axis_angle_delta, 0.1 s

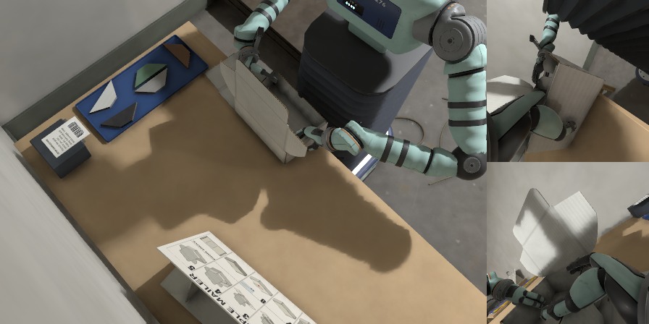R 336 -121 879, 5 100 -4, 99 -4 9, 71, tips 17 -1 105, 18 82 106, 7 83 105. L 383 81 825, 37 -8 -93, 13 99 -4, 5, tips 12 -39 102, 17 -56 104, 4 -57 104. Base. Camera 978 390 2194, -30 -27 -92, -69 73 1

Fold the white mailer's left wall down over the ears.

right position: 0.1 0.6 -0.4; rotation: 0.64 0.77 0.04 0.8; gripper: 7.3; thumb: -0.5 -0.2 -0.1; index: 0.0 -0.1 0.0; middle: -0.4 0.0 0.0
left position: 0.0 -0.1 -1.0; rotation: 0.34 -0.94 -0.07 2.0; gripper: 0.0; thumb: 0.2 -1.1 -0.5; index: 0.0 0.6 -0.2; middle: 0.0 0.2 -0.1
base: 0.0 0.0 0.0
